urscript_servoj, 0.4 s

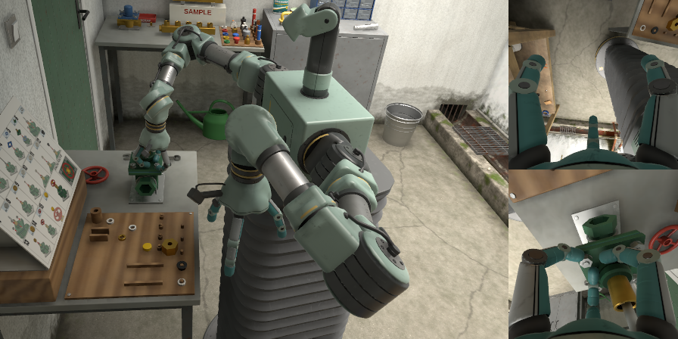R joints 99 64 -120 128 -133 88 -84, 375 -332 113, 7 -9 -99, 57 -81 12, 25, tips 0 -23 133, 16 9 132, -17 10 132. L joints 119 68 -81 137 -105 133 -35, 276 297 367, 0 0 -100, 49 -87 0, 142, tips 0 82 147, 71 -41 147, -71 -41 147. Torso joints 415. Base. Camera 486 890 967, -29 -77 -57, -95 29 9
servoj([1.7246, 1.1172, -2.0868, 2.2417, -2.3140, 1.5414, -1.4649]) # right
rq_move(211) # right
set_thumb([0.000, -0.023, 0.133]) # right
set_index([0.016, 0.009, 0.132]) # right
set_middle([-0.017, 0.010, 0.132]) # right
servoj([2.0739, 1.1900, -1.4161, 2.3929, -1.8292, 2.3225, -0.6096]) # left
rq_move(0) # left
set_thumb([0.000, 0.082, 0.147]) # left
set_index([0.071, -0.041, 0.147]) # left
set_middle([-0.071, -0.041, 0.147]) # left
set_torso([0.415])
set_base([0.000, 0.000, 0.0000])

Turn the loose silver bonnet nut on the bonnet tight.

servoj([1.7131, 1.1488, -2.0986, 2.3783, -2.3985, 1.5844, -1.3638]) # right
rq_move(237) # right
set_thumb([0.000, -0.019, 0.133]) # right
set_index([0.016, 0.010, 0.132]) # right
set_middle([-0.016, 0.010, 0.132]) # right
servoj([2.0794, 1.1978, -1.4097, 2.4025, -1.8221, 2.3253, -0.6061]) # left
set_base([0.001, -0.001, 0.0005])
